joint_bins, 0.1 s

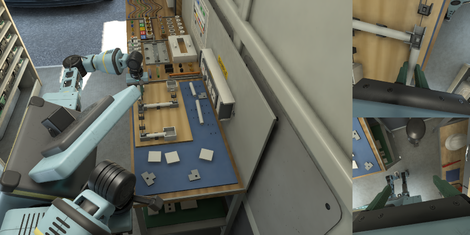R joints 28 130 49 114 -37 102 -130, 331 -278 339, 0 0 -100, 0 -100 0, 110. L joints 120 98 -77 113 94 -98 -74, 369 534 81, 0 0 -100, -100 -2 0, 19. Torso joints 299. Base. Camera 417 -559 1009, 10 69 -72, 99 -13 1

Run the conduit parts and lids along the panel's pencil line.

128 128 128 128 128 128 128 255 125 129 126 129 127 133 128 22 128 128 128 128
